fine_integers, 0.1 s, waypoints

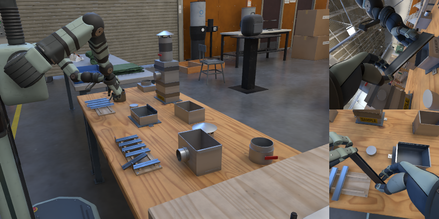R 442 120 124, -27 65 -71, 77 -30 -56, 18, tips 13 24 105, 20 55 105, 5 55 105, -9 34 56. L 497 202 166, 73 -38 -58, -24 65 -72, 20, tips 13 -21 104, 20 -54 106, 5 -54 105, -9 -36 47. Base. Camera 134 -1212 521, 40 85 -34, 90 -44 -4
44212,12036,12440,-20538,-11709,-1218,1809,1259,2400,10450,2007,5465,10504,534,5473,10534,-865,3382,5552,49699,20206,16616,-6992,22178,-8520,1998,1324,-2130,10440,2034,-5380,10572,459,-5396,10487,-882,-3589,4724,0,0,0

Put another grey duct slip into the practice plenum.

44178,12367,12078,-20544,-11706,-1233,705,1266,3054,10453,2007,5065,10504,533,4809,10541,-867,3375,5505,49649,20224,16601,-6961,22284,-8395,606,1641,-4240,9731,1888,-4264,10184,479,-4544,10108,-877,-3499,4798,-11,-31,-3
